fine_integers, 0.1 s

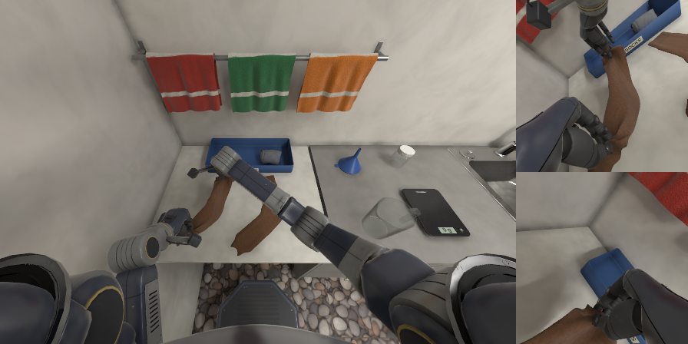R 540 154 410, 3 1 -100, 91 41 3, 0, tips 14 37 125, 19 52 126, 3 51 127, -13 47 122, -28 48 109. L 314 236 410, 3 0 -100, -100 -5 -3, 0, tips 16 -36 125, 22 -51 126, 6 -50 126, -12 -47 122, -28 -49 110. Base. Head 0 52. Camera 108 2 985, 62 0 -79, 0 -100 0
54037,15404,40992,17000,26200,356,0,1399,3670,12474,1904,5192,12578,269,5072,12654,-1262,4651,12200,-2807,4842,10944,31397,23601,40994,-22628,21538,-323,0,1570,-3558,12493,2180,-5080,12578,629,-5030,12640,-1237,-4694,12184,-2797,-4921,10954,0,0,0,5,9058

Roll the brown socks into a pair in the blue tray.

54198,13558,41010,17002,26200,365,0,1877,7015,10881,1958,3374,11770,486,3885,12046,-1261,4699,12197,-2798,4839,10944,31536,21810,41043,-22140,22063,-334,0,1931,-6898,10978,1908,-3067,11644,518,-3926,12045,-1235,-4764,12179,-2772,-4962,10952,4,4,0,10,9058
